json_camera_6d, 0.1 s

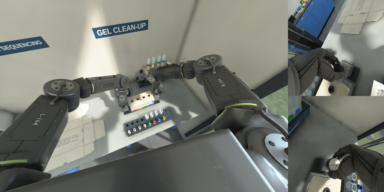R 102 -32 764, -27 53 80, 96 15 22, 35, tips 12 14 104, 20 62 106, 6 62 105, -8 36 47, -18 35 43. L -151 53 709, 3 31 95, 12 -95 31, 23, tips 13 -20 105, 20 -55 106, 5 -55 105, -8 -36 47, -18 -35 43. Base. Head -14 56. Camera 1532, 0 -55 -83
{"right": {"position": [0.102, -0.032, 0.764], "rotation": [0.002, -0.832, 0.555, 0.963, 0.151, 0.222], "gripper": 0.035, "thumb": [0.012, 0.014, 0.104], "index": [0.020, 0.062, 0.106], "middle": [0.006, 0.062, 0.105], "ring": [-0.008, 0.036, 0.047], "little": [-0.018, 0.035, 0.043]}, "left": {"position": [-0.151, 0.053, 0.709], "rotation": [-0.993, -0.100, 0.068, 0.116, -0.945, 0.306], "gripper": 0.023, "thumb": [0.013, -0.020, 0.105], "index": [0.020, -0.055, 0.106], "middle": [0.005, -0.055, 0.105], "ring": [-0.008, -0.036, 0.047], "little": [-0.018, -0.035, 0.043]}, "base": [0.000, 0.000, 0.000], "head": [-0.244, 0.978]}

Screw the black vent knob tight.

{"right": {"position": [0.103, -0.032, 0.763], "rotation": [0.003, -0.832, 0.555, 0.963, 0.152, 0.223], "gripper": 0.020, "thumb": [0.015, 0.028, 0.102], "index": [0.019, 0.054, 0.105], "middle": [0.005, 0.057, 0.104], "ring": [-0.008, 0.036, 0.046], "little": [-0.018, 0.034, 0.043]}, "left": {"position": [-0.151, 0.052, 0.708], "rotation": [-0.993, -0.101, 0.067, 0.117, -0.946, 0.304], "gripper": 0.008, "thumb": [0.014, -0.031, 0.102], "index": [0.019, -0.048, 0.104], "middle": [0.005, -0.052, 0.104], "ring": [-0.008, -0.036, 0.047], "little": [-0.018, -0.035, 0.043]}, "base": [0.000, 0.000, 0.000], "head": [-0.244, 0.978]}
